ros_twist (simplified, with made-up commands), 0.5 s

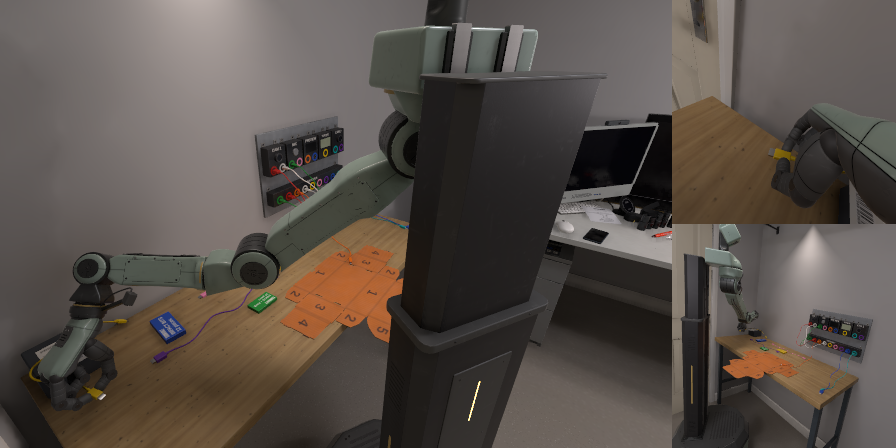R 167 667 62, -19 -16 -97, -65 76 0, 1, tips 23 41 128, 25 69 129, 8 53 76, -14 51 67. Base. Camera -448 383 689, 82 -35 -45, -39 -92 0

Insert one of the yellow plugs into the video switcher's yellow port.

twist: {linear: {x: 0.048, y: -0.009, z: 0.208}, angular: {x: -0.17, y: 0.34, z: -0.83}}
gripper: {position: 0.000}
thumb: {thumb_x: 0.004, thumb_y: 0.016, thumb_z: -0.012}
index: {index_x: 0.005, index_y: -0.014, index_z: -0.013}
middle: {middle_x: 0.000, middle_y: 0.000, middle_z: 0.000}
ring: {ring_x: 0.000, ring_y: 0.003, ring_z: 0.000}
cmd_vel: {linear: {x: 0.000, y: 0.000}, angular: {z: 0.000}}
